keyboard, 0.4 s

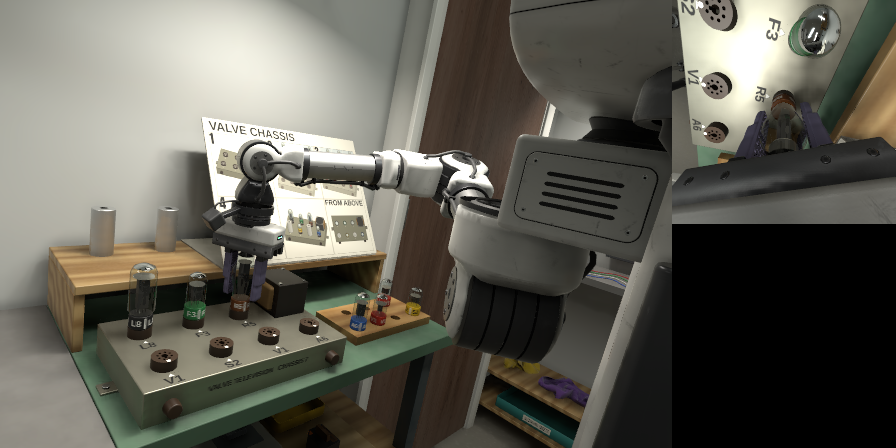R -117 285 702, 0 100 0, -95 0 33, 42. Base. Camera 385, 3 20 98, 99 -16 0

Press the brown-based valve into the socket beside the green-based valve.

> d1 z12
